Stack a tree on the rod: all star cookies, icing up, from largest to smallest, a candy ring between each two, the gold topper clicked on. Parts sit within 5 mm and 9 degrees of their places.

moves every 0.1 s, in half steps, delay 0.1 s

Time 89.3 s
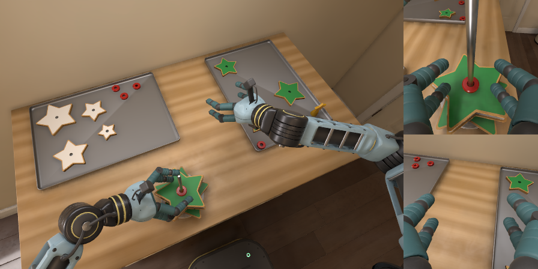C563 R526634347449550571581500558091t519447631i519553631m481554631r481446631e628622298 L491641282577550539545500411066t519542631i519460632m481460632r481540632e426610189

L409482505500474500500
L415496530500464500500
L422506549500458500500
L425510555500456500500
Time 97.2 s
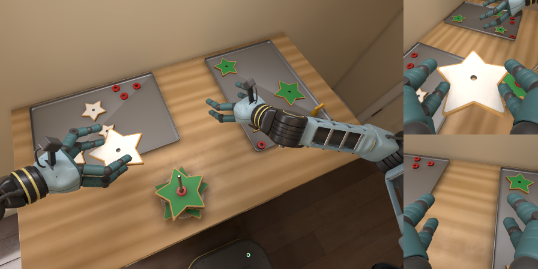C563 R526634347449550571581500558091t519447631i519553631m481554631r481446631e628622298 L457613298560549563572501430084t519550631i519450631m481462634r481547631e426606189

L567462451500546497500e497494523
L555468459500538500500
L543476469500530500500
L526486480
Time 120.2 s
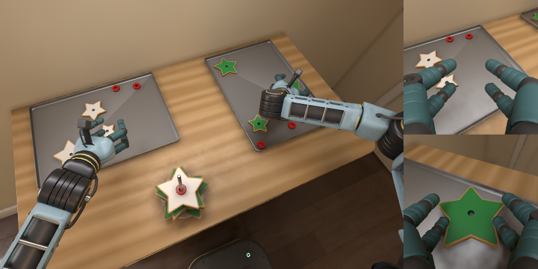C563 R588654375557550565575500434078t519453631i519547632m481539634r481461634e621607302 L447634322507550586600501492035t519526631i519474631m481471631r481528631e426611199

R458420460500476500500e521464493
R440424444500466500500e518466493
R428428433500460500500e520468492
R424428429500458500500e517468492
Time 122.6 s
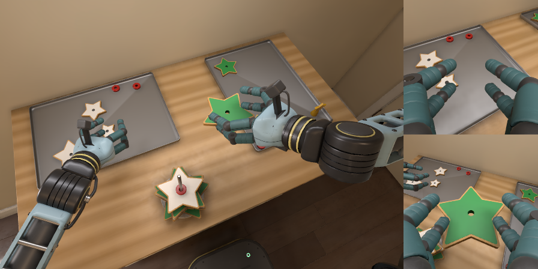C563 R522598312437550560569500573078t519453631i519547632m481539634r481461634e629586297 L447634322507550586600500492035t519526631i519474631m481471631r481528631e426611200

R482510462499452501500
R483512463500454500500
R485514465500454500500
R485514465500454500500
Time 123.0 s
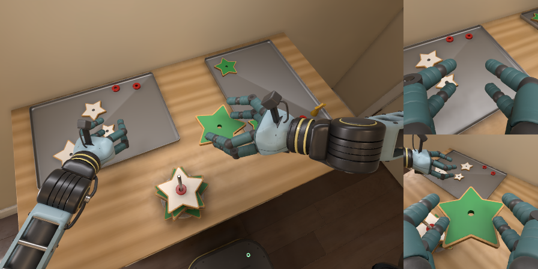C563 R518600305423550540546500589078t519453631i519547632m481539634r481461634e634590296 L447634322507550586600500492035t519526631i519474631m481471631r481528631e426611200

R485514465499454501500
R485514465499454501500
R483514466499454501500
R483514466500456500500
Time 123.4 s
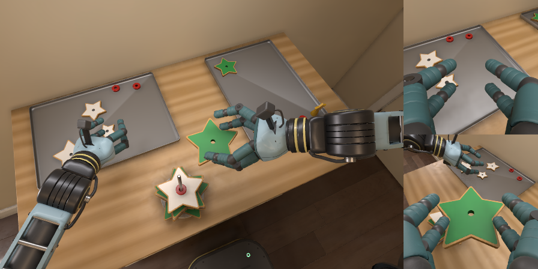C563 R515603299415550516519500598078t519453631i519547632m481539634r481461634e636594296 L447634322507550586600500492035t519526631i519474631m481471631r481528631e426611200

R487512470500462500500e490516507
R492508477501472501500e493508504
R496504487500484503500
hold
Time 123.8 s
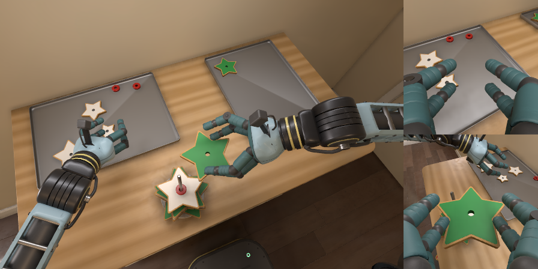C563 R512605294413550498498500600078t519453631i519547632m481539634r481461634e634597297 L447634322507550586600500492035t519526631i519474631m481471631r481528631e426611200

R501500496500498500500
hold
hold
R483500486500500503500
R463500474
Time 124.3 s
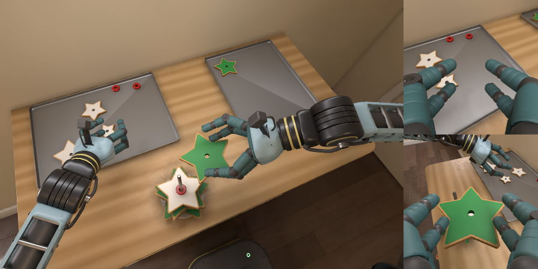C563 R512606293413550496496500600078t519453631i519547632m481539634r481461634e634598297 L447634322507550586600500492035t519526631i519474631m481471631r481528631e426611199

R447500463500500506500
R439502459500500506500
R448502461500500506500
R461504469500500506500
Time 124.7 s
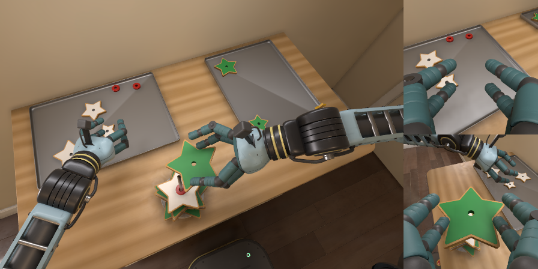C563 R504606288412547496496500600078t519453631i519547632m481539634r481461634e627596300 L447634322507550586600501492035t519526631i519474631m481471631r481528631e426611200

R478508480
R489510489
R497514494
R500516497
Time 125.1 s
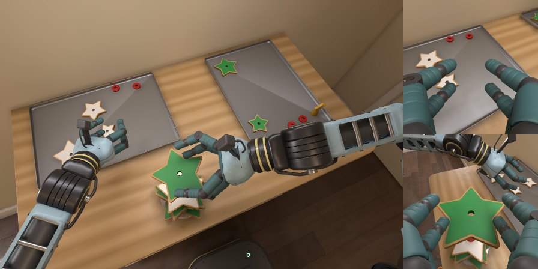C563 R498607284411546496496500600078t519453631i519547632m481539634r481461634e621596302 L447634322507550586600500492035t519526631i519474631m481471631r481528631e426611200

R501520499
R503526500
R504546499
R504568499
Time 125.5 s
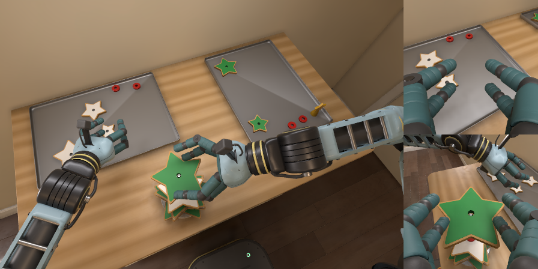C563 R498611284411545496496500600078t519453631i519547632m481539634r481461634e621598302 L447634322507550586600500492035t519526631i519474631m481471631r481528631e426611199

R503586497e504540501
R503594497e504542499
R503590497e501542499
R503580497e500548497
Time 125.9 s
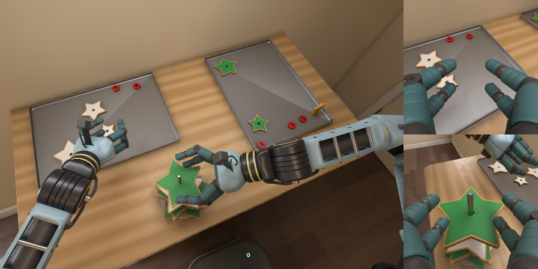C563 R498625284411545496496500600078t519453631i519547632m481539634r481461634e622605302 L447634322507550586600500492035t519526631i519474631m481471631r481528631e426611199

R503558497e500536497
R504538499
R504520499
R501508499
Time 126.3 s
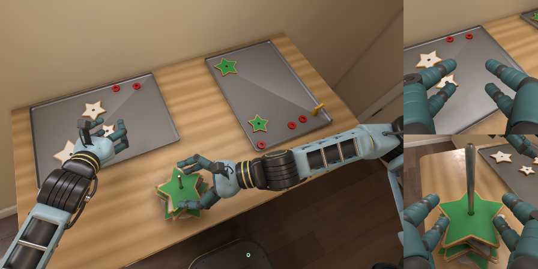C563 R498636284411545496496500600078t519453631i519547632m481539634r481461634e622611302 L447634322507550586600500492035t519526631i519474631m481471631r481528631e426610199

hold
hold
hold
Rm500510500r500491500
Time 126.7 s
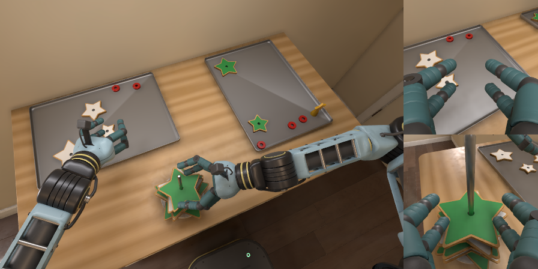C563 R498638284411545496496500600078t519453631i519547632m481539634r481461634e622612302 L447634322507550586600500492035t519526631i519474631m481471631r481528631e426610199

Rm500515499r500486499
Rm500519497r500482497
Rm500509498r500490498
Rm500500499r500499499
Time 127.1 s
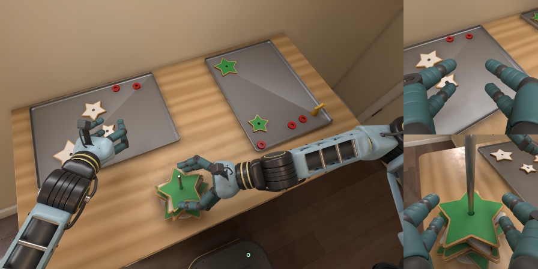C563 R498637284411545496496500600078t519453631i519547632m481551633r481450633e622612302 L447634322507550586600500492035t519526631i519474631m481471631r481528631e426610199

Rm500495499r500504499
Rm500495499r500505499
hold
Rm500498500
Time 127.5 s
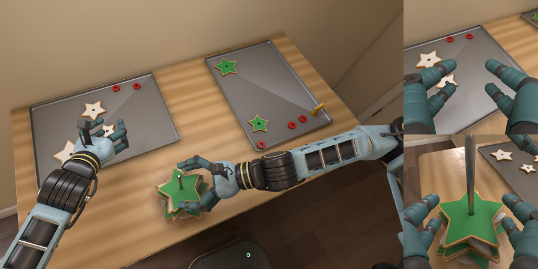C563 R498637284411545496496500600078t519453631i519547632m481550631r481451631e622612302 L447634322507550586600500492035t519526631i519474631m481471631r481528631e426610199

Rm500499500
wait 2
R507476499t500511500i500490500m500489500r500512500
R517456500
R544448510500508500500t500511500i500490500m500489500r500512500
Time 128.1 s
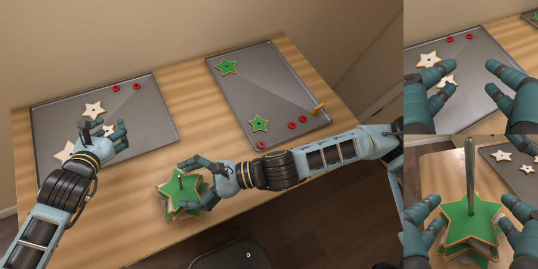C563 R498635284411545496496500600069t519458632i519543632m481544631r481456631e622611302 L447634322507550586600500492035t519526631i519474631m481471631r481528631e426610199

R566458522500516500500t500512500i500489500m500489500r500512500
R566476539500528500500t500510500i500489500m500488500r500512500
R551492551500538500500t500505500i500490500m500489500r500505500
R536500560500544500500t500503500m500495500r500505500
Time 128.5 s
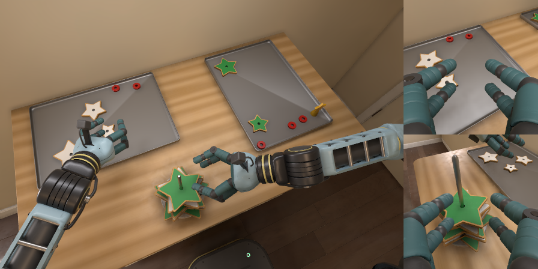C563 R508629289411545506507500600043t519472632i519531632m481531631r481470631e631608299 L447633322507550587600501492035t519526631i519474631m481471631r481528631e426610199

R529502561500546500500t500503499i500497499m500498499r500503499
R531502562500548500500t500508498i500490497m500491498r500511498
R529502561501548501500t500501500i500499500m500498500r500502500
R532502561501548501500i500501500e496508501
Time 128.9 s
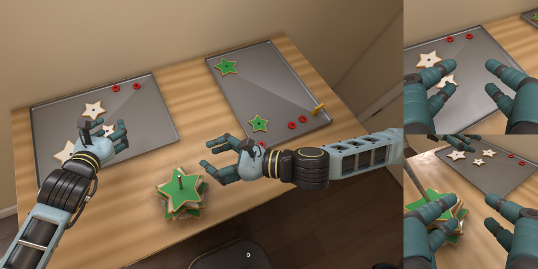C563 R514629301416546530534500594030t519477630i519523630m481525630r481476630e635610297 L447634322507550586600500492035t519526631i519474631m481471631r481528631e426610200

R529502561501548501500e491504506
R529502561501548501500
R528502562500548500500t500499500
R531502562500548500500
